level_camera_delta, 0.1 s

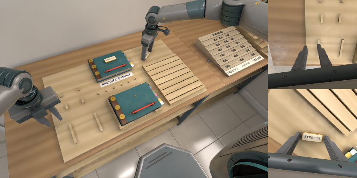R 122 672 693, 0 100 0, -50 0 -87, 83. L -282 574 206, 0 100 0, 80 0 60, 33. Base. Camera 695, 5 84 53, 100 -6 0

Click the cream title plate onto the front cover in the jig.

R500500501500500500449 L500500500 B500500500
